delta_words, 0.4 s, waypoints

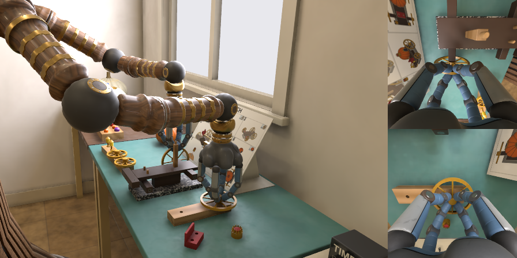R 93 491 920, 0 100 0, 95 0 -30, 15, tips 0 -17 178, 17 0 178, 0 18 178, -18 0 178. L -59 426 1172, 3 100 -5, -30 -4 -95, 9, tips 0 15 177, 14 1 177, -1 -14 177, -14 -1 177. Base. Camera 546, 1 29 96, 100 -3 0

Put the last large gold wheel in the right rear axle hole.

R left 1 up 21 tipaway 0 close 15t500515491i478500486m500478487r522500487 L right 0 open 4t500503500i503500500m500497500r499500500 B500500500
